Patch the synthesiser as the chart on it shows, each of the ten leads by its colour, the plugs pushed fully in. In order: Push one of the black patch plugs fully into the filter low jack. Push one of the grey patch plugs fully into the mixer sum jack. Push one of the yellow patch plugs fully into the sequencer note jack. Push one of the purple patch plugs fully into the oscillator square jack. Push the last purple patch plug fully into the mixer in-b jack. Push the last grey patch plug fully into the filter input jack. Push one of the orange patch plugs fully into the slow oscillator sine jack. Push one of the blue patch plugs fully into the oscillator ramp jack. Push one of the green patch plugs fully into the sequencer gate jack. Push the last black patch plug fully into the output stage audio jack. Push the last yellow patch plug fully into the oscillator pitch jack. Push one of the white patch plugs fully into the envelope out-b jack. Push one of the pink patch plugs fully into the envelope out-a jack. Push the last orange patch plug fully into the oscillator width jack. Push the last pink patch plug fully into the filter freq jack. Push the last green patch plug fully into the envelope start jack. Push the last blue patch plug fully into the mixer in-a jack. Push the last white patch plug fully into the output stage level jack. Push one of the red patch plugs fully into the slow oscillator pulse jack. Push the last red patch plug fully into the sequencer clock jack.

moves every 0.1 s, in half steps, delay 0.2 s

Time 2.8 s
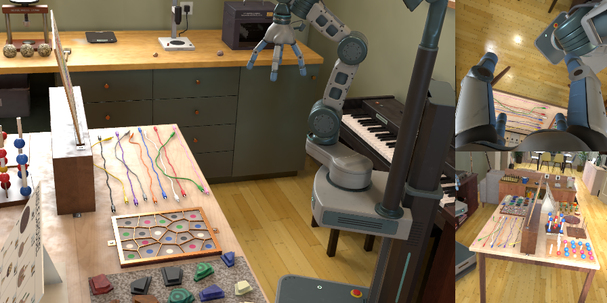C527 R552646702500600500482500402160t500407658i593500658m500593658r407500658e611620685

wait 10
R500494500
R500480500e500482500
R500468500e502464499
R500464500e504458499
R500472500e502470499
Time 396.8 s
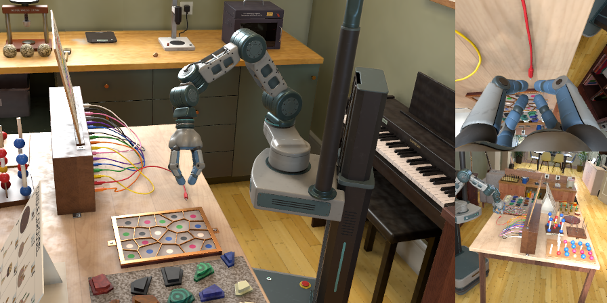C527 R482716620508587451580465451023t500479657i521500657m500521657r479500657e525624686

R498520501
R500510500
R500506500
hold
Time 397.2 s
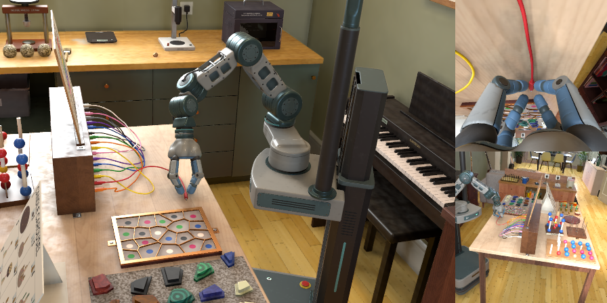C527 R481724620508587452580465451023t500479657i521500657m500521657r479500657e522627685

hold
hold
Rt500505500i496500500m500495500r504500500
R500498500
Rt500505500i496500500m500495500r505500500
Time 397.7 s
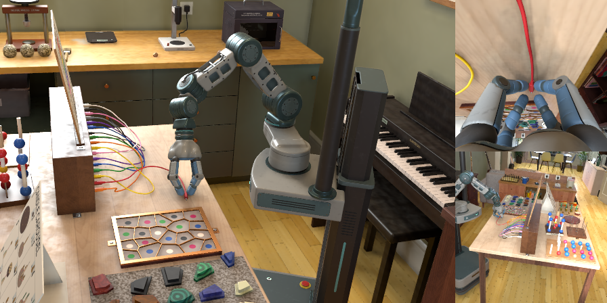C527 R481725620508587452580466451023t500479657i521500657m500521657r479500657e522627685

R500498500500502500500t500505500i496500500m500495500r505500500
Rt500505500i496500500m500495500r505500500
Rt500505500i495500500m500495500r505500500
Rt500506500i495500500m500495500r505500500
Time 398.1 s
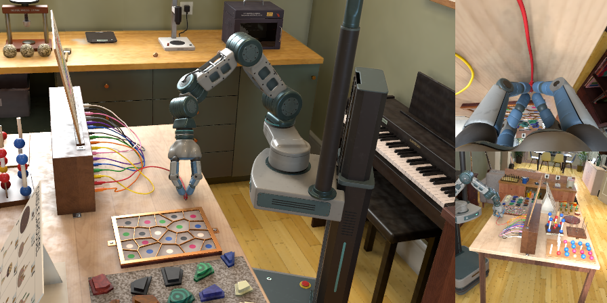C527 R481724620508587452580466450010t500486658i517500658m500515657r485500657e522627685

Rt500506499i494500499m500495500r505500500
Rt500507499i498500499m500494500r506500500
Rt500505498i494500497m500496498r505500498
Rt500508495i488500494m500491494r510500494
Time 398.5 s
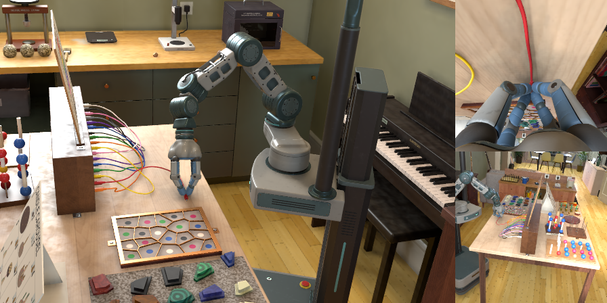C527 R481724620508587452580466450003t500489659i515500659m500511659r488500659e522627685

hold
Rt500509496i487500495m500490495r511500495
Rt500510496i487500494m500489495r512500494
Rt500511495i486500493m500488494r513500493
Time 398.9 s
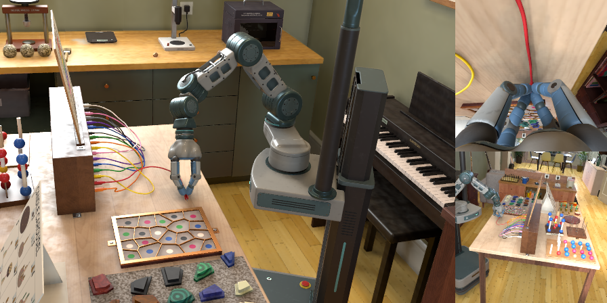C527 R481724620508587452580466450001t500489658i514500658m500510657r489500658e522627685

Rt500512494i485500492m500487493r514500492
Ri483500491m500486492r515500491
Rt500513493i482500491m500485492r516500491
R500498500t500514492i481500490m500484491r518500490
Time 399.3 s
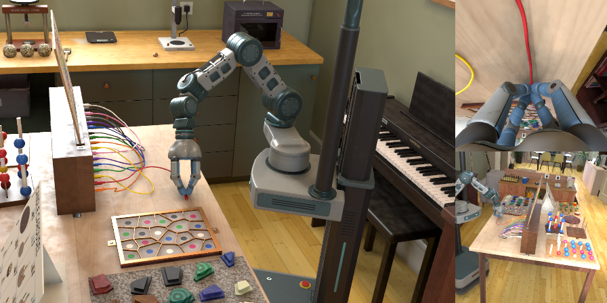C527 R481724620508587452580466450000t500490659i514500659m500509658r489500658e522627685

Rt500515492i480500489m500483490r519500489
Rm500482490
R500498500
R500494500
R501486502
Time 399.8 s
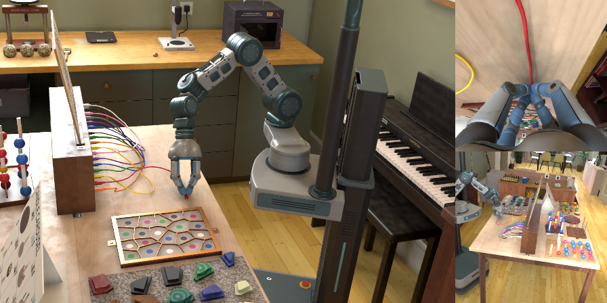C527 R481724620508587452580466450000t500490659i513500659m500508658r489500658e522627685

R496474501500502500500
R489458500500508500500
R478446499500518500500
R466438499500528500500
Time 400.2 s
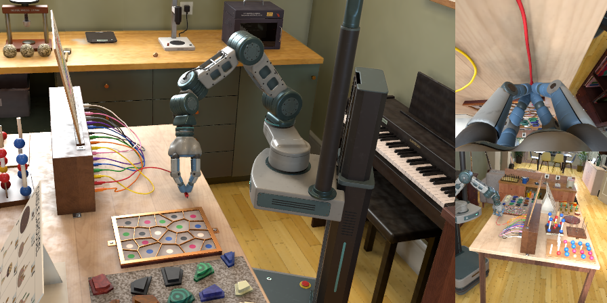C527 R481721620507587452579466450000t500490659i513500659m500508658r489500658e523625686

R456440502502534499500t500516491i478500487m500481488r521500488
R454444501500536500500t500518489i474500484m500478485r524500485
R454450501500536500500t500521487i471500482m500474482r527500482
R454454501500536500500t500523486i468500479m500472480r530500479
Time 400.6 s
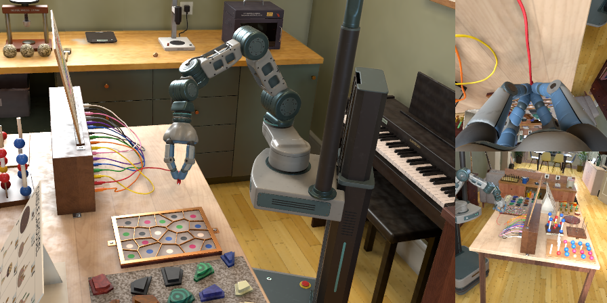C527 R474709620498587452569466436000t500490659i513500659m500508658r489500658e527621688

R454458501500538500500t500524485i466500477m500470478r532500477
R454462501500538500500t500525484i465500476m500469477r533500476
R456466501500536500500
R454470501500536500500i466500477m500470478r532500477
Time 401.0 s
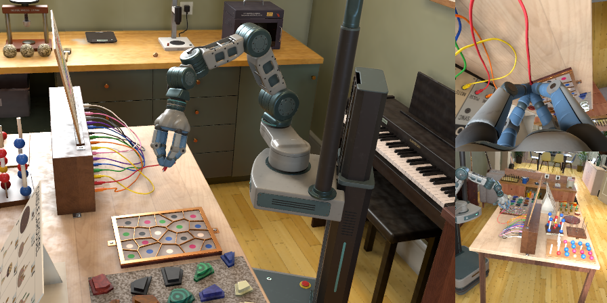C527 R464699621486587454549465420000t500490659i513500659m500507657r490500658e529619688

R456474501501536502500t500520488i472500482m500475483r527500482e500506489
R456480502501536502500t500523486i469500479m500472480r530500479
R456486502500538500500t500525484i466500476m500469477r533500476
R454490501500538500500t500527482i463500473m500467474r536500473
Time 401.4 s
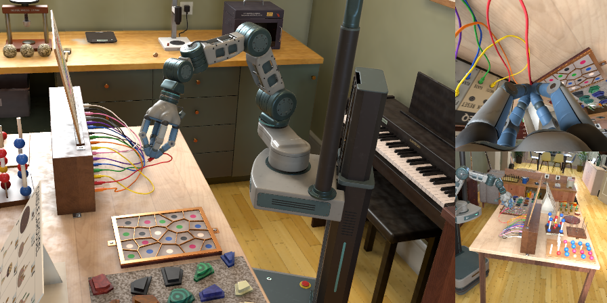C527 R454692621474588459526465410000t500490659i513500659m500507657r490500658e529619687

R454494501501536502500t500525483i465500475m500469476r534500475
R454496501501536502500m500468476
R452500502500536500500t500523485i468500478m500471479r531500478
R451504500500536500500i469500479m500472480
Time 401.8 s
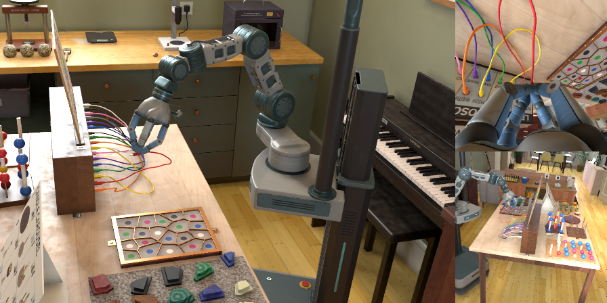C527 R444690622464588468500465406000t500490659i512500658m500507657r490500658e526620683

R444508498501536502500t500521487i472500481m500475482r528500481
R434516493501534502500i471500481m500474482
R431522490501526502500t500524485i468500478m500471479r531500478
R440524487t500526483i465500475m500468476r534500475
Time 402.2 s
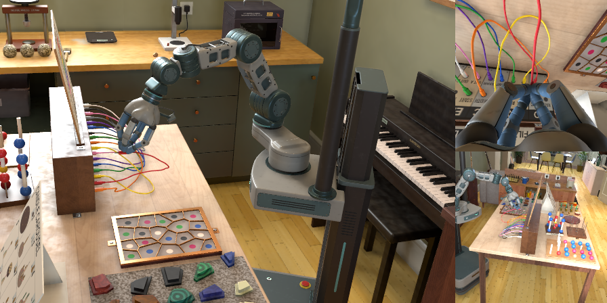C527 R433690622457588478475465409000t500490659i512500658m500507657r490500658e519623677

R456518490t500527482i464500473m500467474r536500473
R472508493
R485502495500500500500t500522486i470500479m500473480r530500479
Rt500517491i478500487m500481488r522500487
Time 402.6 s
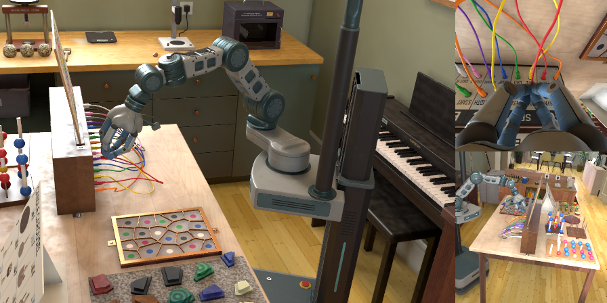C527 R420695620454587484465466413000t500491659i512500658m500507657r490500658e509628671

R500500500t500514492i481500489m500484490r518500489
Rr519500489
hold
hold
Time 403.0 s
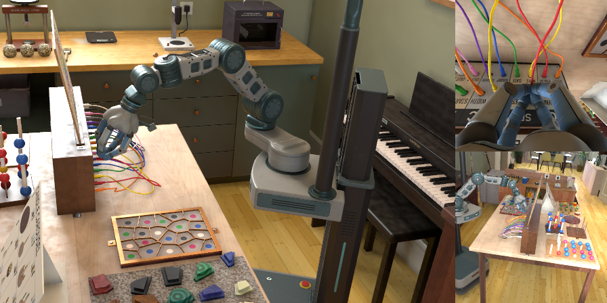C527 R419695619454588484465466413000t500490659i512500658m500508657r489500658e508628670

R497500499499494503500
R496500499499488504500
R493500498499490504500
R490500497
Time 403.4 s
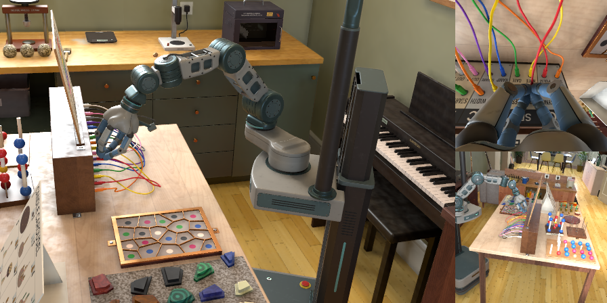C527 R418695619454587483467465412000t500490659i513500658m500508657r489500658e508628670

R488498496t500516491i479500488m500481489r521500488
R486498496t500518489i475500485m500478486r524500485
R486498496498500501500t500521487i471500482m500475483r527500482
Rt500523486i468500479m500472480r531500479
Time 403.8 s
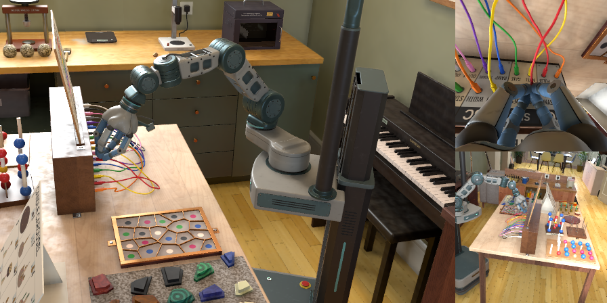C527 R418695619454587481471465411000t500490659i513500659m500508657r489500658e507629670

R488500496t500525484i465500476m500469477r533500476
Rt500527482i462500473m500466474r536500473
R490500497e501508497
R497500499
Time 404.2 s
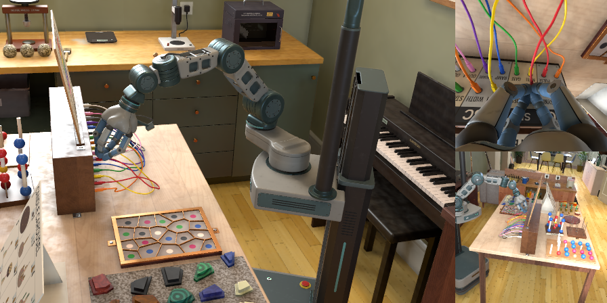C527 R417695619455587480471465411000t500490659i513500659m500508657r490500658e506629671

R504500501m500467474
R507500502501504502500
R505498502500508500500t500525484i466500476m500470477r533500476
R503498501501516497500t500519489i474500484m500478485r525500484
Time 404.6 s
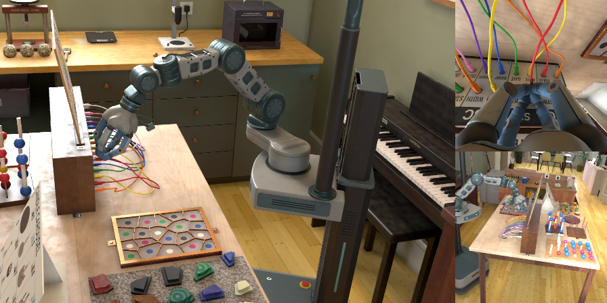C527 R418695619454587480471464411000t500490659i513500658m500507657r490500658e508629671

R500500500501520497500t500514492i481500489m500484490r519500489
R497502499501514497500
R496500499t500515492r519500489
R493500498
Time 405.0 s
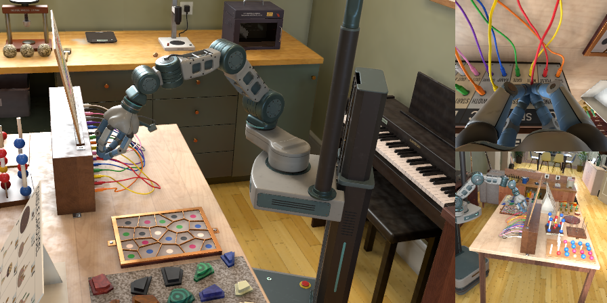C527 R418695620453587485462465414000t500490659i512500658m500507657r490500658e508629669

R490500497
R490498497t500516491i479500488m500482489r521500488
R489498498t500519489i475500485m500478486r524500485
Rt500521487i472500482m500475483r528500482
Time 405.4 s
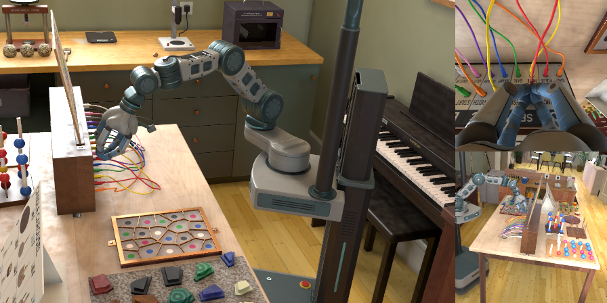C527 R418695619454588487460466415000t500490659i513500659m500508657r489500658e507630668

Rt500523485i469500479m500472480r531500479
Rt500525484i466500476m500469477r533500476
Rt500527482i463500473m500467474r536500473
Rr536500472
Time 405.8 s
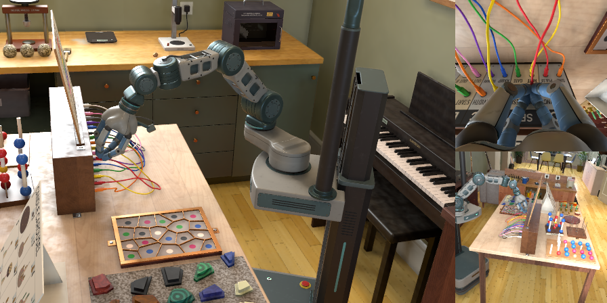C527 R418695619454588487460466415000t500490659i513500659m500507657r490500658e506630667

hold
hold
hold
hold
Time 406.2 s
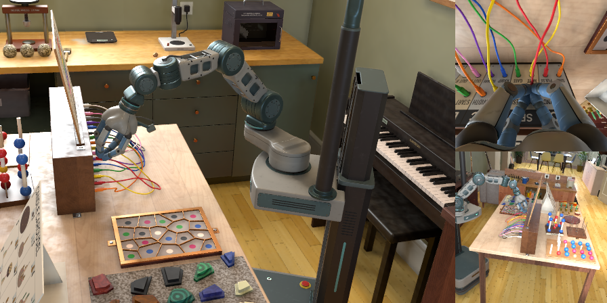C527 R418695619454588487460466415000t500490659i513500659m500507657r490500658e506630667

hold
hold
hold
hold
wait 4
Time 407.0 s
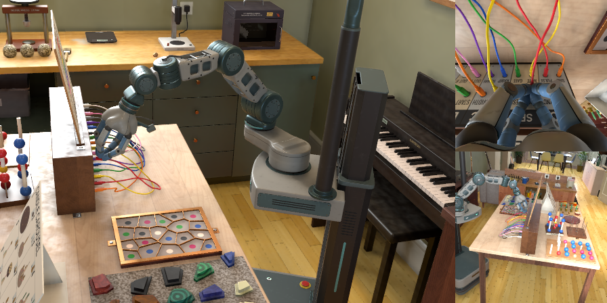C527 R418695619454588487460467415000t500490659i513500658m500507657r490500658e506630667

hold
hold
hold
hold
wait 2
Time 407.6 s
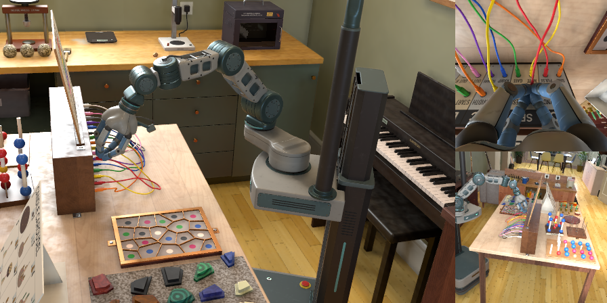C527 R418695619454588487460467415000t500490659i513500658m500507657r490500658e506630667

hold
hold
hold
hold
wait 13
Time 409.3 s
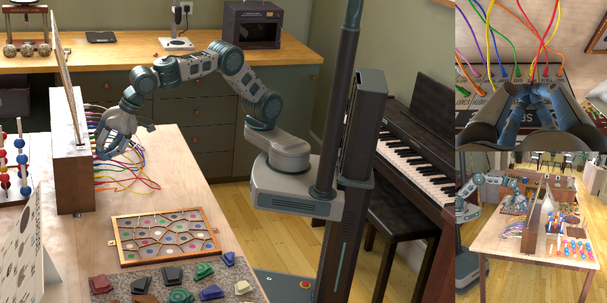C527 R418695619454588487460466415000t500490659i512500658m500506657r490500658e506630667

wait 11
R498498501
R503498503
R505498502499496503500
R504500501500490500500t500525484i467500476m500471478r533500476
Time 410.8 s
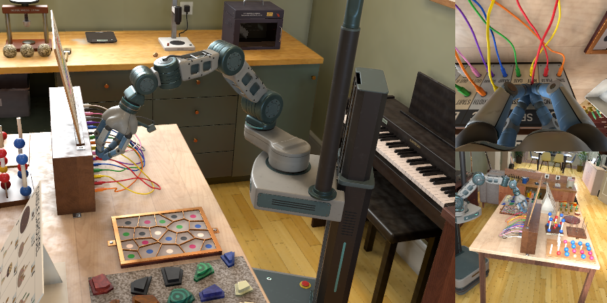C527 R418695619454588487460466415000t500490659i512500658m500506657r490500658e507630668

R503498501500484500500t500519488i474500483m500478485r525500483
R500498500500482500500t500515492i481500489m500485491r519500489
R500498500500488500500
hold
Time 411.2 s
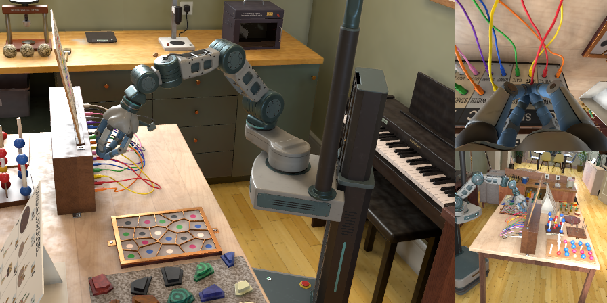C527 R418695620455587483467466412000t500490659i512500658m500507657r489500658e508629670

hold
hold
R500500500500498500500
hold
R498500501500498500500
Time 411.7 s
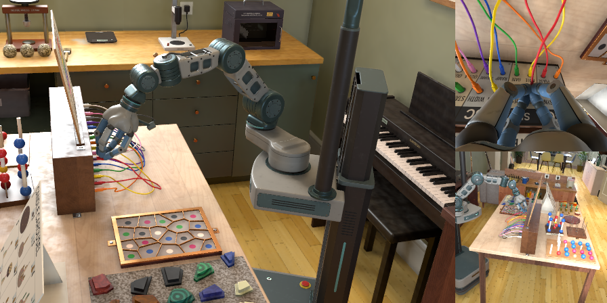C527 R418695619455587481470466411000t500490659i513500658m500507657r489500659e507629671

R496500499
R493500498
R495500498
R495498498
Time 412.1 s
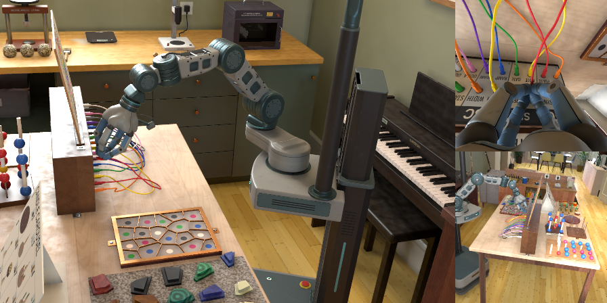C527 R418695619456587481472466410000t500490659i513500658m500507657r489500659e507629671

R492498496t500517490i477500486m500481488r523500486
Rt500520488i474500483m500477485r526500483
Rt500522486i470500480m500474482r529500480
R493498498t500524484i467500477m500472479r532500477
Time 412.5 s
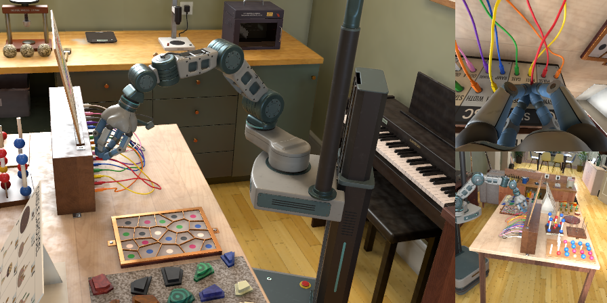C527 R418695619456588481471466410000t500490659i513500659m500507657r489500659e506629670

Rt500526483i464500474m500469476r535500474
Rt500527482i463500473m500468475r536500473
Rr536500472
hold
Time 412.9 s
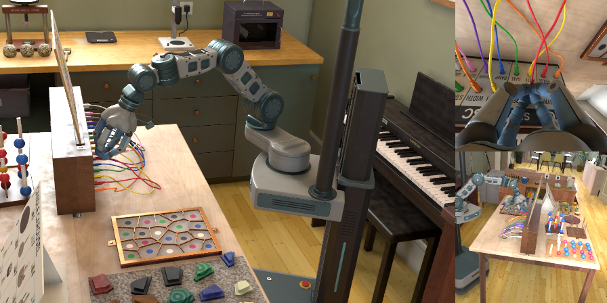C527 R418695619456588481472466410000t500490659i513500659m500506656r490500658e506629670

hold
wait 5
R500500500
R504500501
R505500502498502501500
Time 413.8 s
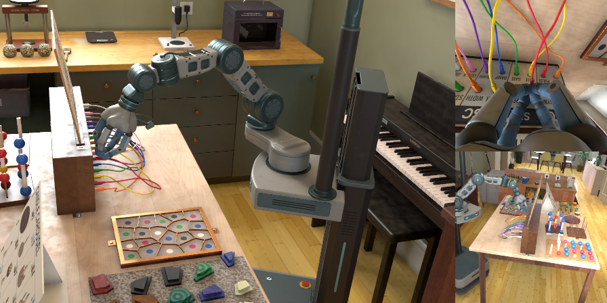C527 R418695619456588481472466410000t500490659i513500659m500506656r490500658e506629670

R504500501500504500500t500522486i470500480m500475482r530500480
R503500501500510500500t500520487i472500482m500477484r527500482
R502502499500514500500
R497502499t500518489i476500485m500480487r524500485
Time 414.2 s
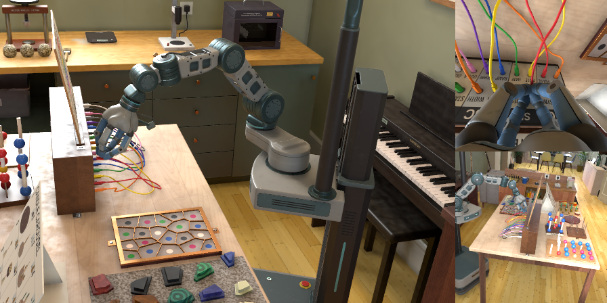C527 R418695619455588481470466411000t500490659i512500658m500506656r489500658e507629671

R495500498t500519488i474500483m500478485r526500483
R491500499t500518489i475500485m500480487r524500484
R491500499t500515492i481500489m500485491r519500489
R491498499t500517490i477500486m500482488r523500486
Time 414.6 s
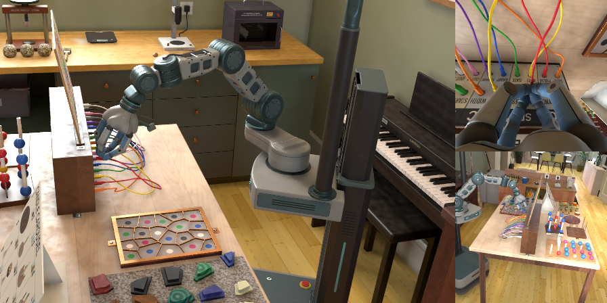C527 R418695619454588484465466413000t500490659i512500658m500506656r489500658e507629669

R489498498t500520488i474500483m500478485r526500483
Rt500522486i470500480m500475482r530500480
Rt500524484i467500477m500472479r532500477
Rt500526483i464500474m500469477r535500474
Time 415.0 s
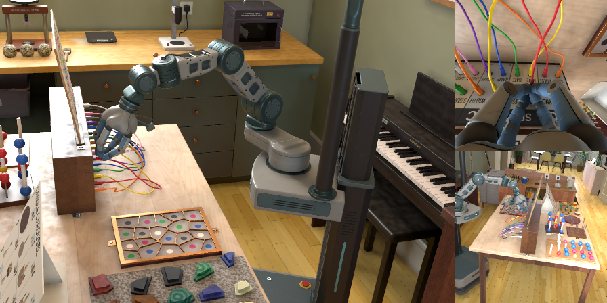C527 R418695619455588484465466413000t500490659i513500659m500506656r489500659e506629669

Rt500527481i463500472m500468475r536500472
R491498499
R498498501t500527482
R505498502
R505500502
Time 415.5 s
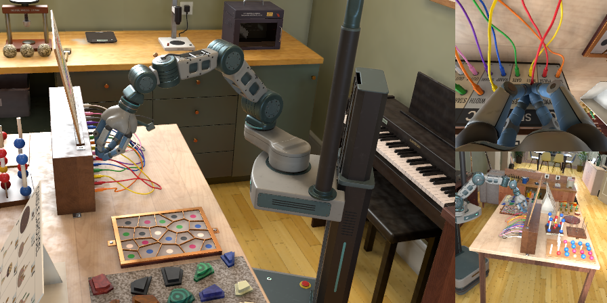C527 R418695619455588484465466413000t500490659i513500659m500506656r489500658e506629669

R505502502t500525484i466500476m500471479r533500476
R503504501500498500500t500520488i473500483m500477485r527500482
R500504500500496500500
R497504499
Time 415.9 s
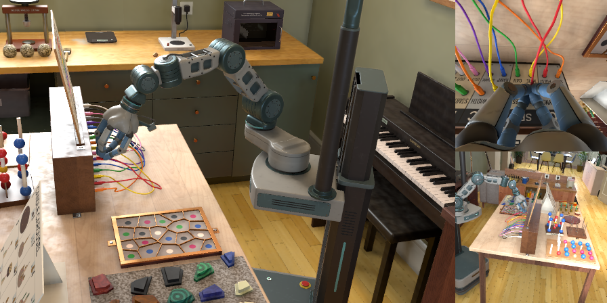C527 R418695620454588484465466413000t500490659i512500658m500506656r489500658e507629670

R495502498i472500482m500477484r528500482
R492500496
R491500499
R489498500t500522487i471500481m500476483r529500480
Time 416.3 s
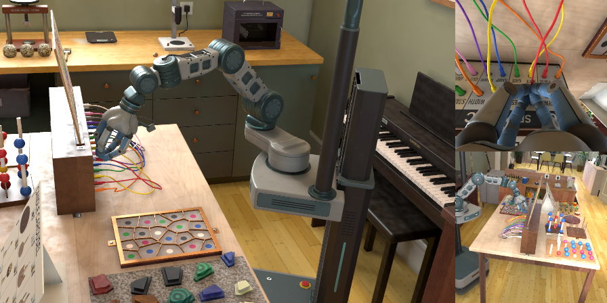C527 R418696619455588483467466412000t500490659i513500658m500506656r489500658e507629670

R489498498t500524485i467500478m500473480r532500477
Rt500526483i465500475m500470477r535500474
R489498498499500503500t500527481i463500472m500469475r537500472
Rt500527482i463500473
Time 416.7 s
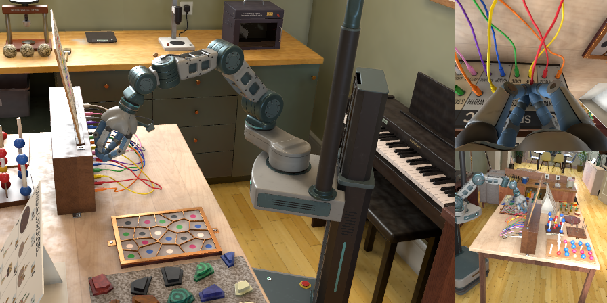C527 R418696619456588483466466412000t500490659i513500659m500506656r489500658e506629669

hold
hold
R498498501
R505498502e512502504
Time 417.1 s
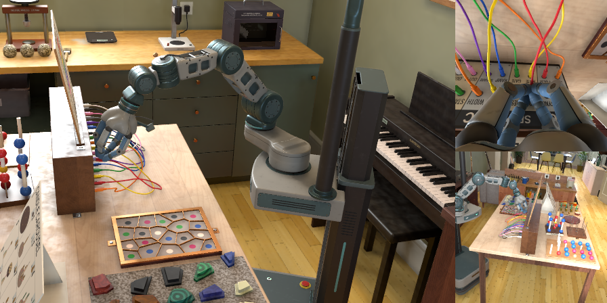C527 R418696619456588483467466412000t500490659i513500658m500505656r489500658e506629669

R505498502499502503500
R505500502500504500500t500525484i466500476m500472479r534500476
R503500501500508500500t500520488i473500482m500478485r528500482
R500500500500512500500
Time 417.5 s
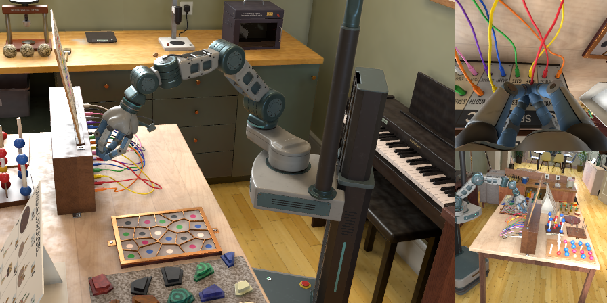C527 R418696620454587483466465412000t500490659i512500658m500505656r489500658e507630670

R497498499
R495500498
R491500499
R491500499
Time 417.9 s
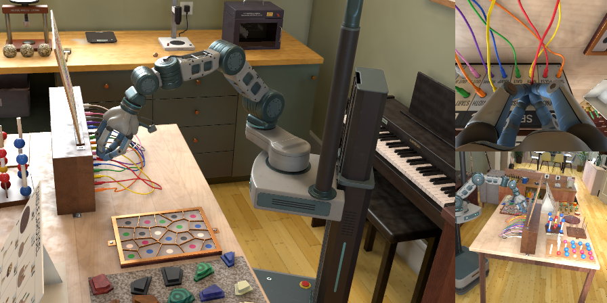C527 R418696619454588486461466415000t500490659i512500658m500506656r489500659e507630669

R490498497t500522487i471500481m500476483r530500480
R489498498t500524485i468500478m500473480r533500477
Rt500526482i465500474m500470477r535500473
R489498500t500527482i463500473m500469476r537500472
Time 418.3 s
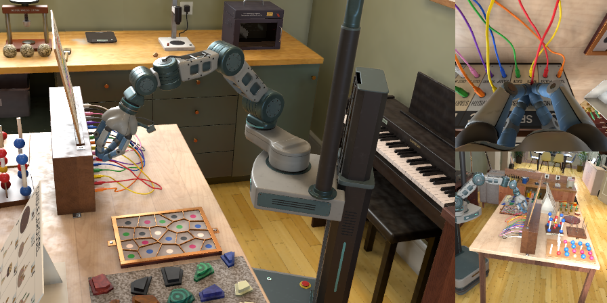C527 R418696619455588486461466414000t500490659i513500658m500506656r489500659e506630668

hold
hold
hold
hold
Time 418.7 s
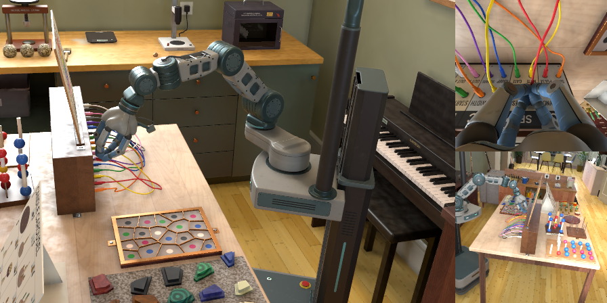C527 R418696619455588486461466414000t500490659i512500658m500505656r489500658e506630668

hold
hold
hold
hold
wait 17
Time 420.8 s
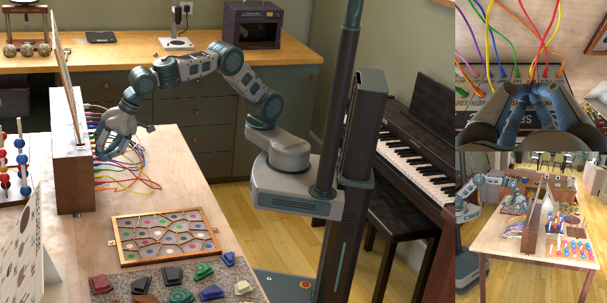C527 R418696619455588486461466414000t500490659i513500658m500505656r489500658e506630668

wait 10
R497498503
R504498505
R505498502
R504498501t500525484i466500476m500472479r534500476
R502494499t500520488i472500482m500478485r528500482
